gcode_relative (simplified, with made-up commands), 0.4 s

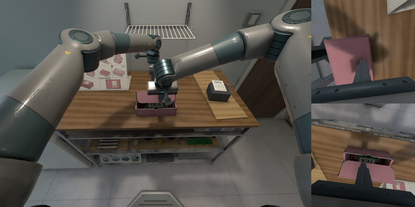R 592 -27 143, 41 2 -91, -4 100 0, 0. L 711 13 120, -17 0 -99, 98 3 -17, 0. Base. Head 0 47. Camera 135 -1 605, 68 0 -73, 0 -100 0

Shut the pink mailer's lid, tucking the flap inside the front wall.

T1 G91 G1 X-7.6 Y0.6 Z-35.0
T2 G91 G1 X-7.3 Y-0.4 Z-14.0
